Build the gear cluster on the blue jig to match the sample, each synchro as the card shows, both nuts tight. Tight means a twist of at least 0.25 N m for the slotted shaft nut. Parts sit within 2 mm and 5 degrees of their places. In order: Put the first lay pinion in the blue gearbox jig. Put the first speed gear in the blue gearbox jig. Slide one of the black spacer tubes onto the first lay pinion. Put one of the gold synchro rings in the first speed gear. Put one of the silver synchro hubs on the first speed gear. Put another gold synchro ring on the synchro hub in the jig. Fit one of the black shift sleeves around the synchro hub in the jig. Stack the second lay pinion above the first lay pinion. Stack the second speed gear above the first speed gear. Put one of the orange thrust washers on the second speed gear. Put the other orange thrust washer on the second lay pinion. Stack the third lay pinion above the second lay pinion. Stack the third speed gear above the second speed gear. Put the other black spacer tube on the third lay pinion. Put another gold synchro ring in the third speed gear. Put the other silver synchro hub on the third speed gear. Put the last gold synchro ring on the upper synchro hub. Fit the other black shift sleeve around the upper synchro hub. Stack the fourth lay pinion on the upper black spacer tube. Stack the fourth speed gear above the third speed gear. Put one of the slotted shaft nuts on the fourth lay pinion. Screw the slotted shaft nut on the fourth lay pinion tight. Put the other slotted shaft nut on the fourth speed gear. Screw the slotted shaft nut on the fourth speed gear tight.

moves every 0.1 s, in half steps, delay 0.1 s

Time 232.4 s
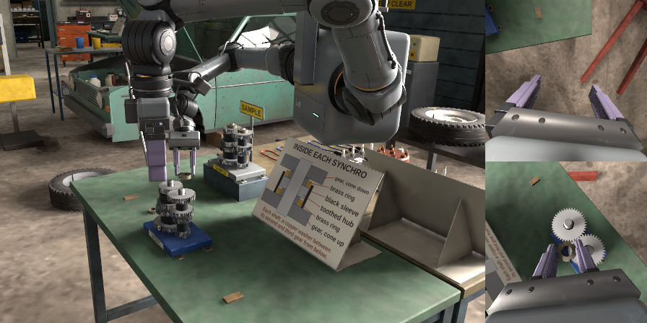C520 R456631573509585448402499482037e484555670 L461574438500600500522500402094e535497428

R497498446500468500500
R497502463500476500500
R499504481498488501500
R500506494
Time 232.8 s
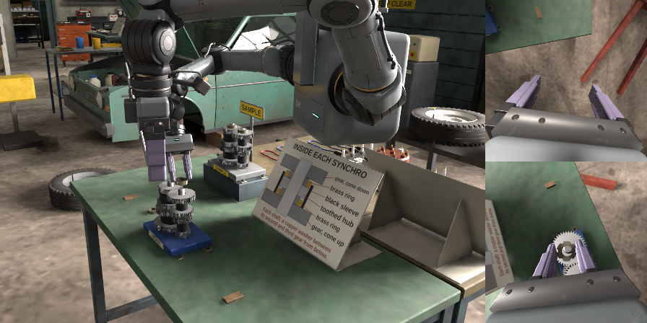C520 R456631562520585451408500461037e475556661 L461574438500600500522500402094e535497428

R500506500500500500500
hold
hold
hold
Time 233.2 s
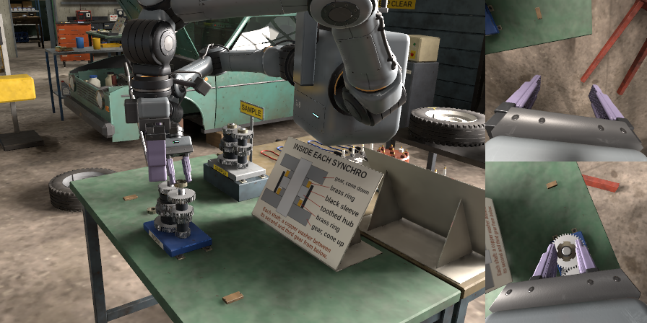C520 R456632562520585451408500461037e475556661 L461574438500600500522500402094e535497428

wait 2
R501508502
R501516502
R501518502
R500516500
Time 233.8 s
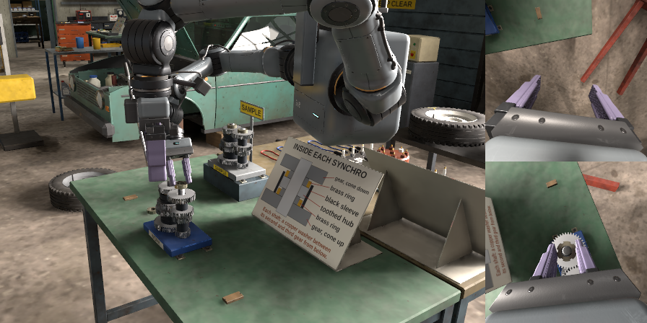C520 R456634563520585451408500461037e475557661 L461574438500600500522500402094e535497428

R500514500
R500510500
R500506500
hold
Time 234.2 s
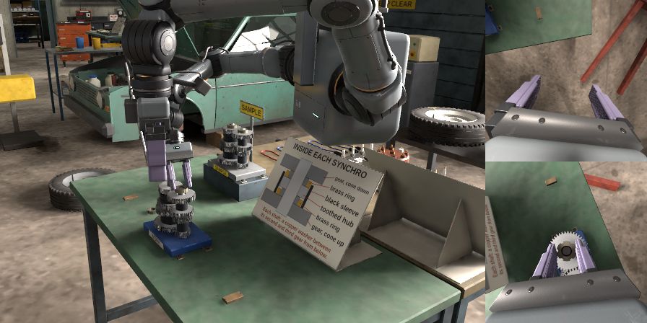C520 R456637562520585451408500461037e475558660 L461574438500600500522500402094e535497428

hold
R500500500500500500510
hold
hold
hold
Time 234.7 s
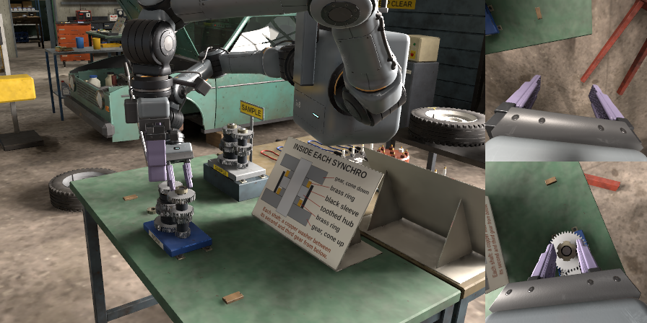C520 R456637562520585451408500461047e475558660 L461574438500600500522500402094e535497428

hold
hold
R499502503508500504500
R499502503522500509500
R499502503530500512500
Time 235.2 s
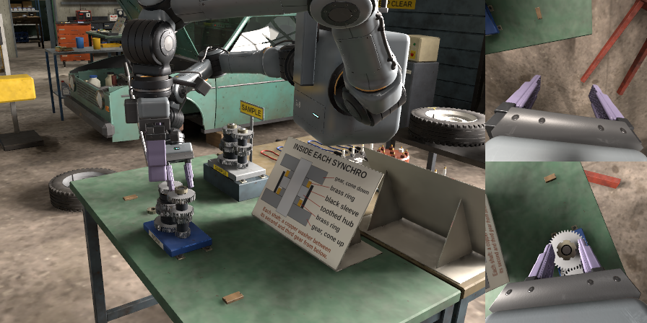C520 R456637563519587455408500461047e475558660 L461574438500600500522500402094e535497428

R497502503533500514500
R498504507535500515500
R499504503535500515500e461470434
R500504500535500513500e459460423
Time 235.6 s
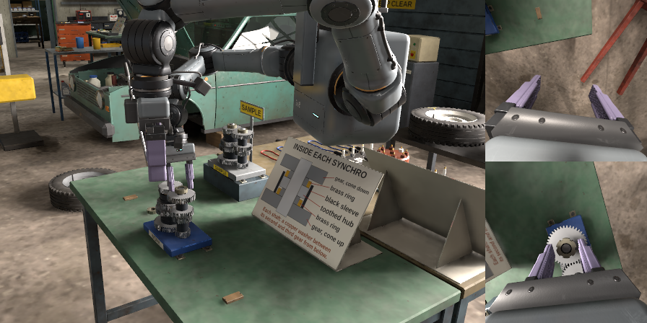C520 R456638564508598482408500461047e465553646 L461574438500600500522500402094e535497428

R499504498533500514500e464456415
R500504500526480512500e473448427
R499500498512448508500e487438454
R499500503503426503500
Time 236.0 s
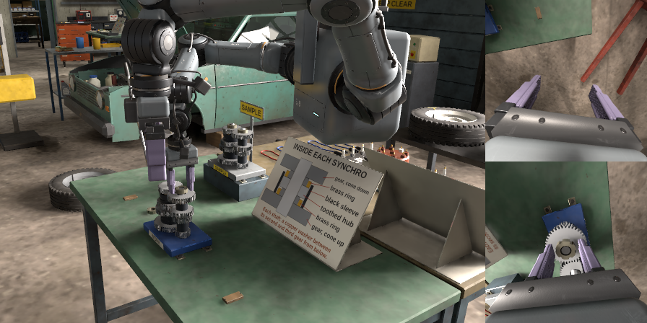C520 R455639564500600500416500445047e460542631 L461574438500600500522500402094e535497428

R499498503500418500500
R502502499500418500500e500484496
R502500499500418500500
R500498500500436500500
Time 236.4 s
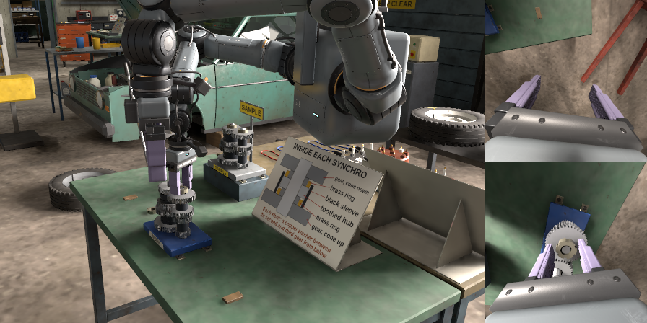C520 R455639564499600500465500406047e460537630 L461574438500600500522500402094e535497428

R500500500500470500500
R500500500
hold
R500500500500500500460
R500500500500500500460
R500500500500500500460
hold
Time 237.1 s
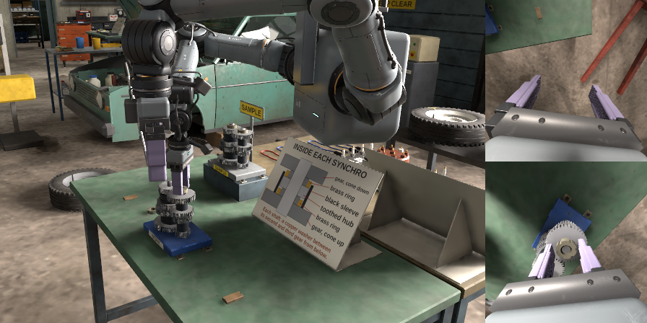C520 R455639564499600500478500403047e460537630 L461574438500600500522500402094e535497428

hold
R500500500500500500490
R500500500500500500490
R500502500500500500490
R500504500
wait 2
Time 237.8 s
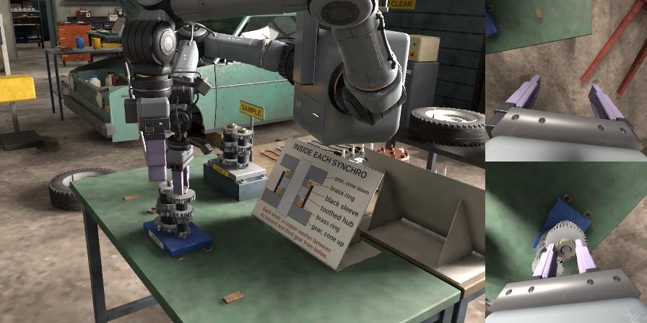C520 R455639564500600500478500402037e460537630 L461574438500600500522500402094e535497428

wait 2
R500504500500546500500
R500504500500592500500
R500504500500608500500
R500504500500610500500e499514503
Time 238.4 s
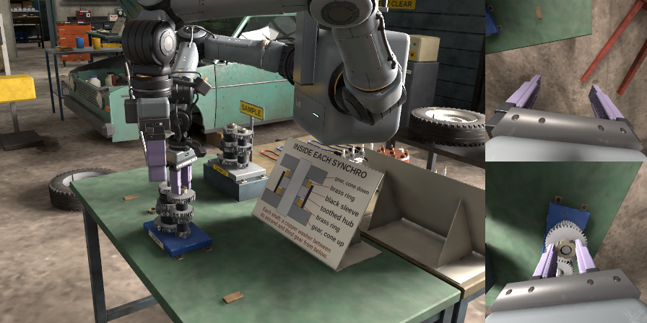C520 R455639564499600500439500421037e460539630 L461574438500600500522500402094e535497428

R500504500500610500500
R500504500500610500500
R500504500500610500500e500504504
R500504500500610500500e499492498
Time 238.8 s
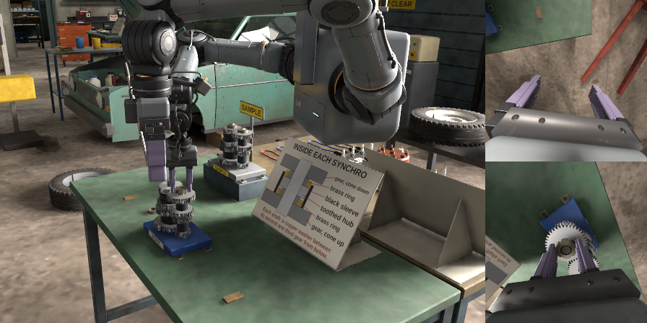C520 R455639564500600500400500491037e460542631 L461574438500600500522500402094e535497428

R500504500500610500500
R500504500500610500500
R500504500500610500500e500496500
R500502500500610500500e500488500
